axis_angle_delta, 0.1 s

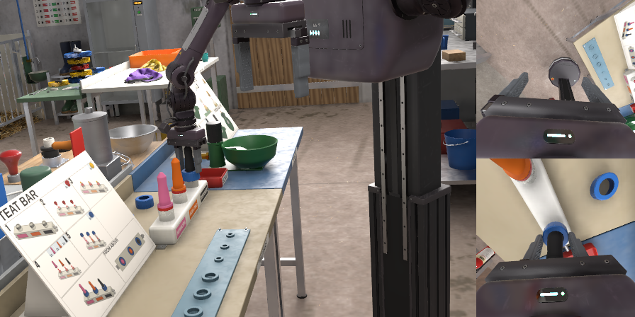R 100 -627 108, 0 0 -100, 33 -94 0, 52. L 467 182 482, 0 0 -100, 0 -100 0, 110. Base. Camera 1076 862 639, -59 -76 -28, -77 63 -9

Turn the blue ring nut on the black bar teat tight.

right position: 0.0 0.0 -0.1; rotation: 0.00 0.02 -1.00 26.5; gripper: 4.3
left position: 0.0 0.0 0.0
base: 0.0 0.0 0.0
